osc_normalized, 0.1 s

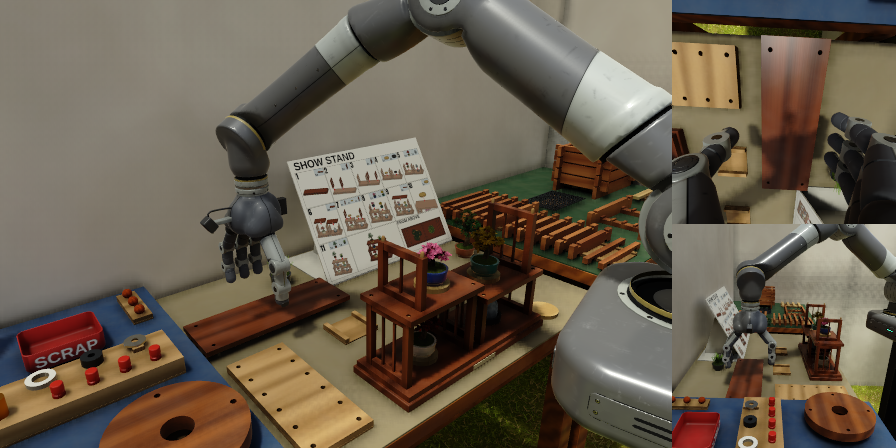R 707 70 99, -2 0 -100, 97 -23 -2, 121, tips 0 -73 176, 30 71 178, 0 71 178, -30 71 178. Base. Camera 61 625 524, 60 -72 -35, -78 -63 -3

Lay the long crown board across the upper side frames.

[0.019, 0.011, -0.050, 0.000, 0.000, 0.000, -0.60, 0.000, 0.000, 0.000, 0.000, 0.000, 0.000, 0.000, 0.000, 0.000, 0.000, 0.000, 0.000, 0.000, 0.000, 0.000]
